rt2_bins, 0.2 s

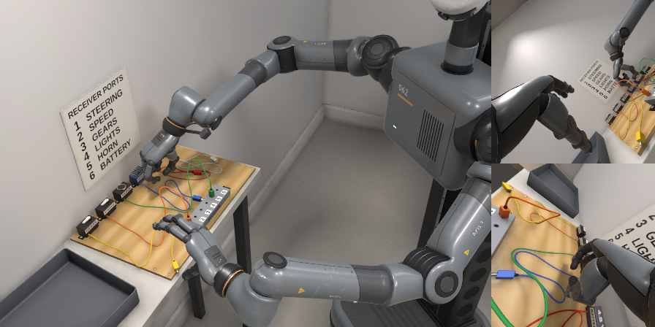R 703 -298 47, 6 -8 -99, 96 28 3, 4, tips 17 32 108, 25 61 109, 6 44 75, -13 41 67. L 741 67 150, 54 -68 -50, -3 58 -82, 96, tips 17 13 122, 29 -106 123, 6 -107 125, -18 -107 121. Camera 842 789 929, -26 -74 -62, -93 37 -5

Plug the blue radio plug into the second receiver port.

0 112 145 111 147 146 135 245 128 128 128 128 128 128 128 128 128 128 128 128 128 128 128 128 128 128 0 128 128 128 128 128 128 128 128 128 128 128 128
